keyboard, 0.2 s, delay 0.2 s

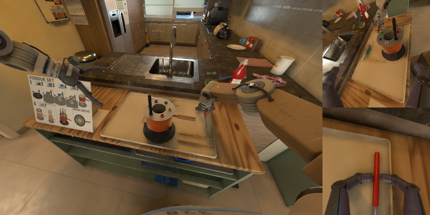R 315 579 573, 28 85 45, 96 -21 -20, 13, tips 0 -15 129, 0 15 131. L -247 271 419, 70 63 34, 13 35 -93, 126, tips 0 92 134, 0 -92 135. Base. Head -13 44. Camera 589, 0 69 72, 100 0 0

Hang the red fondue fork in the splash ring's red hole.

R> x13 thumb 0 3 0 index 0 -3 0
